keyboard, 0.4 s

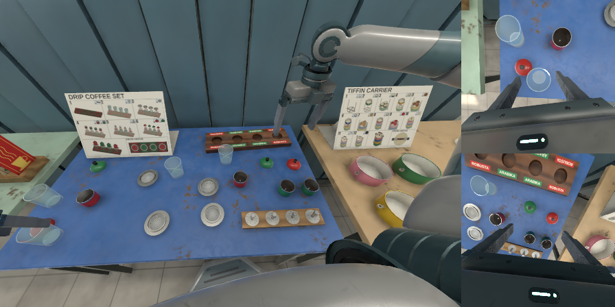R 228 357 431, 0 100 0, 98 0 22, 128. L -613 491 136, -6 97 25, 97 0 23, 92. Base. Head -13 49. Camera 596, 0 75 66, 100 0 0

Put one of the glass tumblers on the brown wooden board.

L> f29
